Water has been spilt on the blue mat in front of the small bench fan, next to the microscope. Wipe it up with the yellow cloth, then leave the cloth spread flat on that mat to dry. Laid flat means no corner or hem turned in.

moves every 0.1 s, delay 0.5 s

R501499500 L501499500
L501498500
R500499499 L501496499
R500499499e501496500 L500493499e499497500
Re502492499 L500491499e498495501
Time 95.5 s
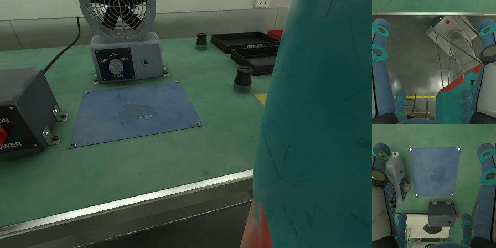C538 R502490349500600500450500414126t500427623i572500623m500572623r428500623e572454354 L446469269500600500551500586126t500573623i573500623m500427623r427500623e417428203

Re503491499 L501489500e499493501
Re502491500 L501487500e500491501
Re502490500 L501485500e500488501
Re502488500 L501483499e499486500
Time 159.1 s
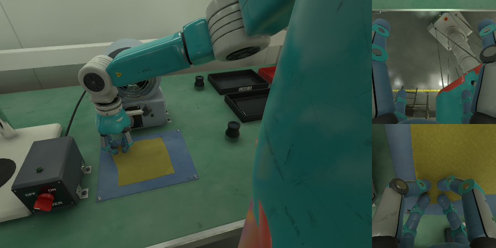C538 R455600350499600500451500413017t500485622i515500622m500516623r484500623e522521340 L446470269500600500551500586126t500573623i573500623m500427623r427500623e416433204

R503483498t500504499i497500499m500497499r504500499
R503486498t500505498
R502492499i498500499m500498499r502500499
R501497500
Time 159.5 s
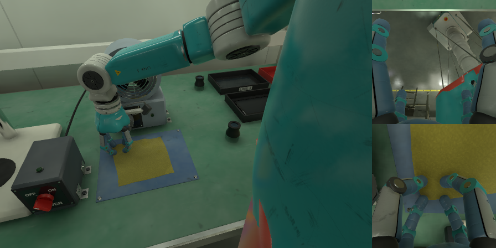C538 R456598350500600500452500413028t500478625i520500625m500520624r479500624e523520340 L446470269500600500551500586126t500573623i573500623m500427623r427500623e417433204

hold
hold
R503494498t500499500i501500500m500501500r499500500
R507490495t500496500i504500500m500504500r495500500
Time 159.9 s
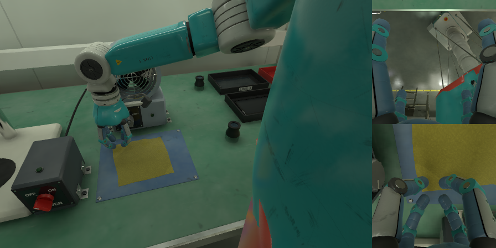C538 R456592349499600500451500413023t500482624i518500624m500518624r482500624e525518342 L446470269500600500551500586126t500573623i573500623m500427623r427500623e417433204

R512484492i505500500
R516478491m500504500
R520475492t500493500i508500500m500508500r492500500
R524476493499501500500t500496500i504500500m500504500r496500500
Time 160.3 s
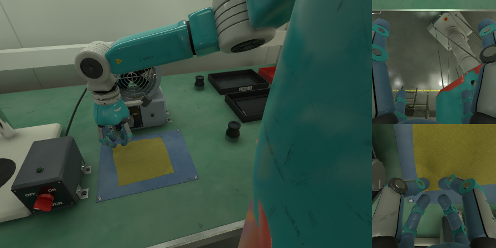C538 R456592349500600500451500413021t500483623i517500623m500517623r483500623e525518343 L446470269500600500551500586126t500573623i573500623m500427623r427500623e417433204

R527477496t500489500i511500500m500511500r489500500
R530477500t500497500i504500500m500504500r496500500
R532478502t500490500i511500500m500511500r489500500
R533478503t500497500i503500500m500504500r497500500e531479510
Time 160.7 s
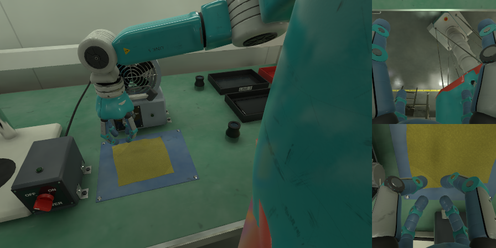C538 R461585346499600500451500413028t500479623i521500623m500521623r479500623e531516346 L446470269500600500551500586126t500573623i573500623m500427623r427500623e417433204

R534478503500501499500t500489500i511500500m500511500r489500500
R533478503t500497500i503500500m500503500r497500500
R532480502t500490500i511500500m500510500r489500500
R528482503t500497500i503500500m500503500r497500500
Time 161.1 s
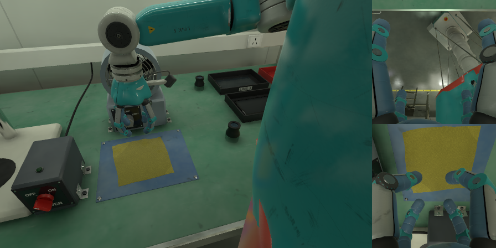C538 R473575345499600500451499413045t500471623i529500623m500529623r471500623e543511350 L446470269500600500551500586126t500573623i573500623m500427623r427500623e417433204

R521486502t500490500i511500500m500511500r489500500
R513491501t500484500i516500500m500517500r484500500
R506495500t500477500i524500500m500524500r476500500
Rt500476500i527500500m500527500r473500500
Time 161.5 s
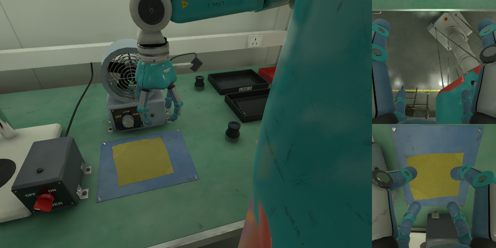C538 R487566347500600500450500413061t500463623i537500623m500537623r463500623e557502354 L446470269500600500551500586126t500573623i573500623m500427623r427500623e417433204

R501498500500501500500m500519499
hold
Rt500496499
hold
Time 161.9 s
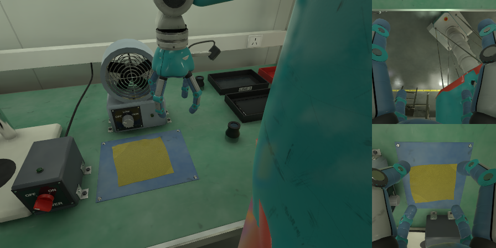C538 R495561347500600500450500413087t500449624i549500624m500550624r450500624e565495355 L446470269500600500551500586126t500573623i573500623m500427623r427500623e417433204

hold
hold
hold
hold
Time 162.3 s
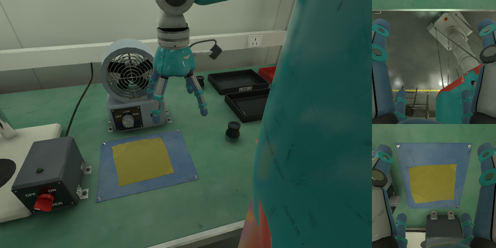C538 R495561347500600500449500414126t500429624i573500623m500572623r427500623e566494355 L446470269500600500551500586126t500573623i573500623m500427623r427500623e417433204

hold
hold
hold
hold
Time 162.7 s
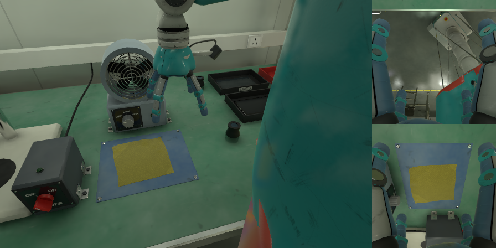C538 R495561347500600500449500414126t500427623i573500623m500572623r427500623e566494355 L446470269500600500551500586126t500573623i573500623m500427623r427500623e417433204

hold
hold
hold
hold
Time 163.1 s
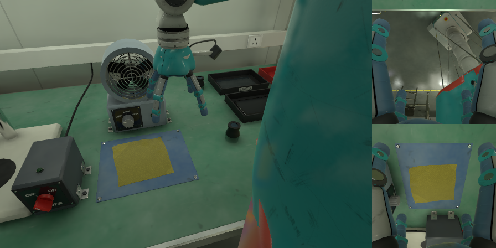C538 R495561347500600500449500414126t500427623i573500623m500572623r427500623e566494355 L446470269500600500551500586126t500573623i573500623m500427623r427500623e417433204

hold
hold
hold
hold
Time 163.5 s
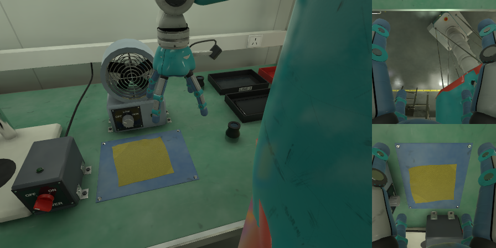C538 R495561347500600500449500414126t500427623i573500623m500572623r427500623e566494355 L446470269500600500551500586126t500573623i573500623m500427623r427500623e417433204

hold
hold
hold
hold
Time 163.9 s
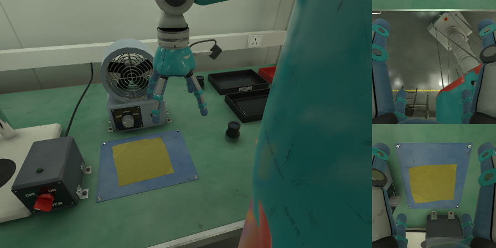C538 R495561347500600500449500414126t500427623i573500623m500572623r427500623e566494355 L446470269500600500551500586126t500573623i573500623m500427623r427500623e417433204

done
